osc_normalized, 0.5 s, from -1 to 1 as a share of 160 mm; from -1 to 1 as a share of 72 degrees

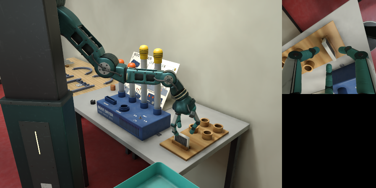R 56 -548 97, 0 0 -100, 20 98 0, 61, tips 0 -39 153, 34 19 153, -34 20 153. Base. Camera -910 -488 676, 91 12 -39, 12 -99 -1

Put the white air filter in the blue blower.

[0.013, -0.012, -0.188, 0.000, 0.000, 0.000, 0.46, 0.000, 0.059, 0.000, -0.044, -0.031, 0.000, 0.049, -0.030, 0.000, 0.000, 0.000, 0.000]
